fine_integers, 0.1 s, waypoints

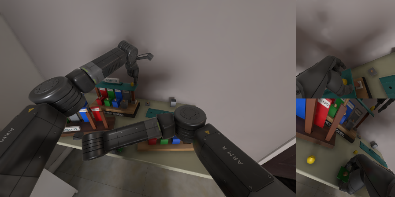R 384 156 15, 0 0 -100, 96 -27 0, 28, tips 15 16 124, 15 75 125, 7 44 74, -10 40 66, -21 39 60. L 703 96 221, 0 0 -100, -100 -4 0, 35, tips 15 -12 124, 15 -81 125, 6 -43 74, -10 -40 66, -22 -39 60. Base. Camera 122 4 500, 81 2 -58, 3 -100 0
38442,15578,1495,25066,18935,-9,2816,1527,1633,12397,1536,7514,12524,658,4384,7400,-1011,4048,6637,-2108,3946,5952,70251,9650,22126,22628,-21773,-41,3507,1472,-1227,12421,1487,-8121,12536,602,-4347,7416,-995,-3995,6573,-2169,-3938,5951,0,0,0

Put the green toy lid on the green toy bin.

38436,15564,1536,25065,18927,6,2474,1526,1900,12397,1526,7182,12523,659,4386,7411,-1016,4054,6624,-2161,3923,5878,70238,9669,22070,22639,-21783,-68,3495,1486,-1277,12421,1507,-8064,12538,649,-4349,7401,-996,-3997,6587,-2151,-3938,5954,11,56,2
